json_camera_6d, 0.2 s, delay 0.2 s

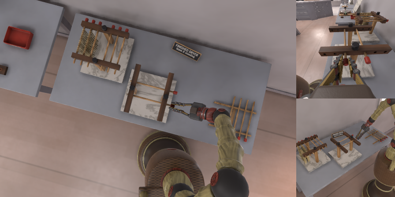R 150 45 1167, -76 -17 63, 26 -96 6, 17. Base. Camera 1412, 0 -7 -100
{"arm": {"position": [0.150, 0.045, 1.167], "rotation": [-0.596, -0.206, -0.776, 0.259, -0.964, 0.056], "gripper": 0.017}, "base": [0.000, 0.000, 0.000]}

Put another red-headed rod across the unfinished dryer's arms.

{"arm": {"position": [0.148, 0.045, 1.167], "rotation": [-0.594, -0.205, -0.778, 0.260, -0.964, 0.056], "gripper": 0.028}, "base": [0.000, 0.000, 0.000]}
